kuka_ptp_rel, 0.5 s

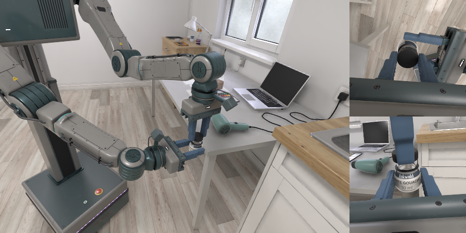R joints 37 -14 40 84 -53 77, 760 120 146, 44 90 -5, 90 -44 0, 43. L joints 53 -11 51 -7 -104 165, 759 120 195, 0 0 -100, -37 -93 0, 36. Torso joints 811. Camera 953 -298 528, -48 71 -52, 81 59 6

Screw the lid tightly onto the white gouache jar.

R: GRIP(32.8)
L: PTP_REL {A1 -0.16, A2 0.18, A3 -0.34, A4 0.46, A5 0.47, A6 -15.35}
L: GRIP(26.2)
